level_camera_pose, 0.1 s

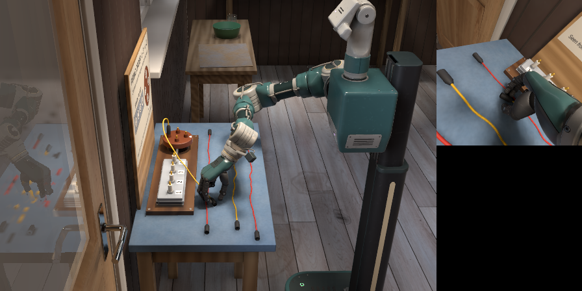R -15 981 1390, 0 99 -10, -94 -4 -35, 23, tips 15 28 124, 23 66 125, 6 66 125, -10 40 66, -21 39 60. Base. Camera 1001, 0 49 87, 100 0 0
R496745598500599490406496465023t500500500i500500500m500500500r500500500l500500500 B500500500

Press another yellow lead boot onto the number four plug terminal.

R498746598500600490406496465024
